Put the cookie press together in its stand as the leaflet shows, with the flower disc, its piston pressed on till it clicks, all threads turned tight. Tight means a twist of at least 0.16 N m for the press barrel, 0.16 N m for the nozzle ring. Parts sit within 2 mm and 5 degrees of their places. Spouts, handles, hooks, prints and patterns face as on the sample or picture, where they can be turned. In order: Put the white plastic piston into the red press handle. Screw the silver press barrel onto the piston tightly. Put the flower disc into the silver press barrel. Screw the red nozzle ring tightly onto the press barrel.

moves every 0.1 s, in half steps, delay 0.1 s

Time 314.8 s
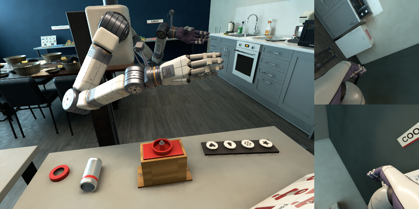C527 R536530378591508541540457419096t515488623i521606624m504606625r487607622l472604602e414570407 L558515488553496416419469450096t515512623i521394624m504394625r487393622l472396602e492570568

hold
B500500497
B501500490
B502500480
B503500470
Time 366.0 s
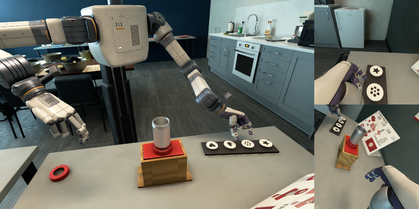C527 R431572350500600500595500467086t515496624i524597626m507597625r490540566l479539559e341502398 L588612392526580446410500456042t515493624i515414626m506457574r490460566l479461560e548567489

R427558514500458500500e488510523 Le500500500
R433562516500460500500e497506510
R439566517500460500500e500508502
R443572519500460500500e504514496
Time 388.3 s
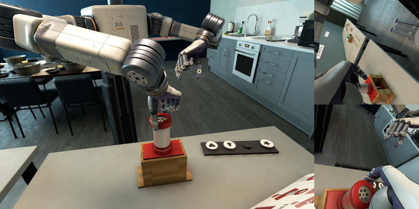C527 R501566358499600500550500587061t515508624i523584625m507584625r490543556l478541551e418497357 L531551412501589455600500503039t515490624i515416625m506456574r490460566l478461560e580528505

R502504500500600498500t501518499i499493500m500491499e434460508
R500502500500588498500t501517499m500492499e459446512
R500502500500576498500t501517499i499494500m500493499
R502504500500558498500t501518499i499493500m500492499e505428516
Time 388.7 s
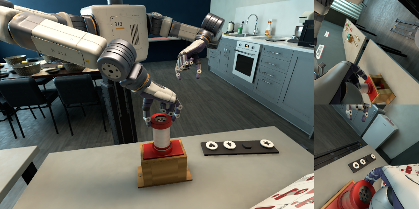C527 R501566357500600501595500532061t515508624i523584625m507584625r490543556l478541551e404489358 L531551412501589455600500503039t515490624i515416625m506456574r490460566l478461560e580527505

R502502500500544498500t501519499
R502502500500538500500e534430519
R502504500500538500500t502521498i499492500m500491499e532446517
R500504500500538500500m500490499e517472509
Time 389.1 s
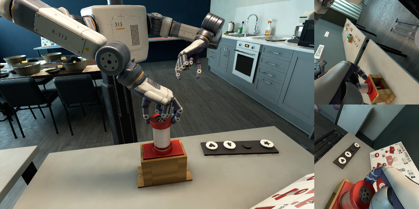C527 R501566357501600501600499496061t514507624i523584626m507584625r490543556l478541551e408474362 L531551412501589455600500503039t515490624i515416625m506456574r490460566l478461560e580528505

R500504502500540502500e500504498
R500504500500552502500e481544486
R502504498500560500500e474572478
R502504498500568498500t505520498e488576479
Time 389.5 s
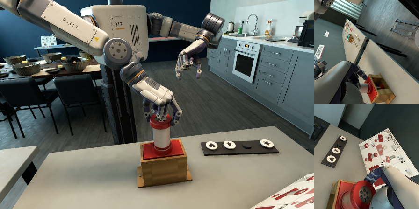C527 R501566358500600501594500466061t513508624i523584626m507584625r490543556l478541551e408474362 L531551412501589455600500503039t515490624i515416625m506456574r490460566l478461560e580528505

R500504498500582500500e521558484
R500504498500600502500
R502504500498604502500t503519498m500491498
R502504500498598502500t501515499i500494500m500493499e593504502
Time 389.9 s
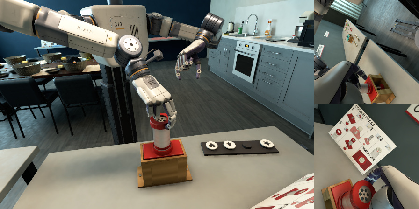C527 R501566357501600501560500420061t515508624i523584626m507584625r490543556l478541551e410486358 L531551412501589455600500503039t515490624i515416625m506456574r490460566l478461560e580527505

R502502500498578502500t501506500i500498500m500497500
R500502500500556502500t501499500i500501500m500501500
R500502500500532502500t501497500i500503500m500503500
R500502500500510502500t502496500i500505500m500505500
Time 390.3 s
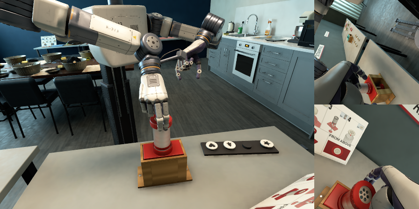C527 R501566357501600499507499400063t514507624i523585626m507585625r490543556l478541551e425487359 L531551412501589455600500503039t515490624i515416625m506456574r490460566l478461560e580528505

R500502500500480500500t502495500i500507500m500508500r500500503l500499503
R500500498500454500500t501497500i500504500m500505500r500498506e457494496
R498500498500424500500r500499503l501497504
R498500500500402500500r500498505l501499504e411496498
